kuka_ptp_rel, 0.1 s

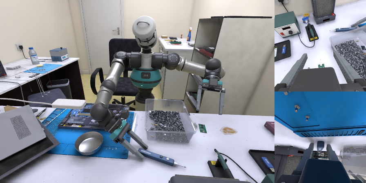R joints 67 9 -30 39 79 -74 117, 620 0 17, 25 77 -59, -95 32 1, 38. L joints 39 73 -17 120 71 -71 21, 472 282 127, 72 -20 -66, -27 -96 0, 79. Torso joints 24. Camera 992 -1 472, -89 -6 -46, -7 100 1

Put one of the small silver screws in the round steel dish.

R: PTP_REL {A1 -0.55, A2 0.80, A3 0.15, A4 1.37, A5 -0.28, A6 0.17, A7 1.11}
